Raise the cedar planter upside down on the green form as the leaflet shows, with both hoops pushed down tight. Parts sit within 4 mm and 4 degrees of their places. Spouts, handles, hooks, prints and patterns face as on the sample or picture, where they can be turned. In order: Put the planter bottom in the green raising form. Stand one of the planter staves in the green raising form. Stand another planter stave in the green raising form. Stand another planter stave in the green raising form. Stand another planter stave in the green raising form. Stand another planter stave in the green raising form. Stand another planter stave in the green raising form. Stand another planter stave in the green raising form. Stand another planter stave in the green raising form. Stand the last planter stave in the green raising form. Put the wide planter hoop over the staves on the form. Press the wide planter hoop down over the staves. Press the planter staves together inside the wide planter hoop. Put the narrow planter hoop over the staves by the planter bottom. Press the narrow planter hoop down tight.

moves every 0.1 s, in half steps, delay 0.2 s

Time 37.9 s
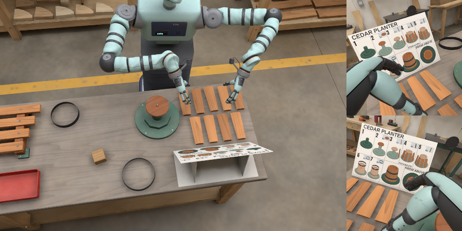C563 R537830449553585501498502400081t513489603i518589604m503590605e438800473 L585829451446584498492498600081t513511603i517411604m503410605e642786540

hold
hold
hold
hold
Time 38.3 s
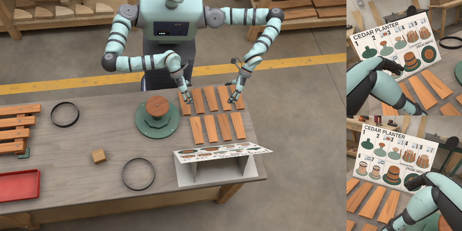C563 R536829449553585501498502400081t513489603i518589604m503590605e439800473 L584829451447585498492498600081t513511603i517411604m503410605e643786540

hold
hold
hold
hold
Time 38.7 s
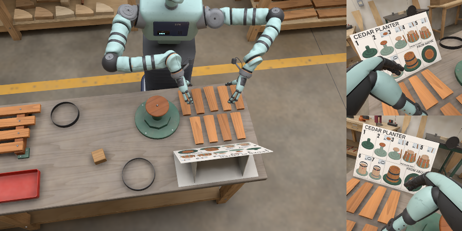C563 R538829450553585501498502400081t513489603i518589604m503590605e440800473 L585829451447584498492498600081t513511603i517411604m503410605e643785540

hold
L489504504497508497500t500496501i500509501m500504500
L480510509495518493500t500490501m500510500
L471514510494524492500t500492501i500508501m500512500
